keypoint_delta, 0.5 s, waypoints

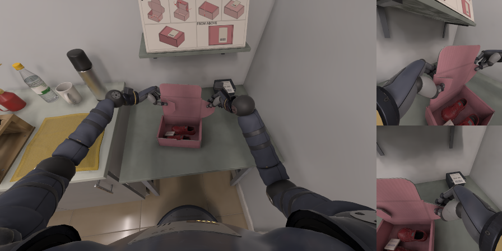R 100 487 476, -57 79 23, 37 0 93, 0, tips 15 40 124, 24 51 125, 4 54 125, -10 43 56, -22 41 51. L -106 489 496, 77 63 -11, -32 23 -92, 3, tips 16 -37 122, 22 -59 123, 6 -52 124, -10 -43 56, -22 -42 51. Base. Head -3 54. Camera 672, 0 81 59, 100 0 0

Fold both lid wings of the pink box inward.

R498500508502501508509501515t506524489i496489495m500489494r500500500l500500500 L499500486505499525498501518t499484494i500508498m498516493r500500500l500500500 B500500500 E499500
